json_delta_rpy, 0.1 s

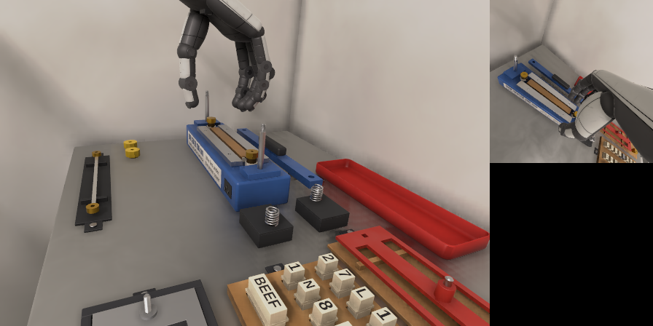R 613 6 166, -8 1 -100, 96 -27 -8, 69, tips 21 21 177, 30 111 179, 6 111 178, -18 112 173, -39 115 155. Base. Camera 270 -430 266, 64 67 -38, 73 -68 5

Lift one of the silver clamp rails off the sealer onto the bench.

{"arm": {"position": {"x": 6.7, "y": 20.4, "z": -8.3}}}
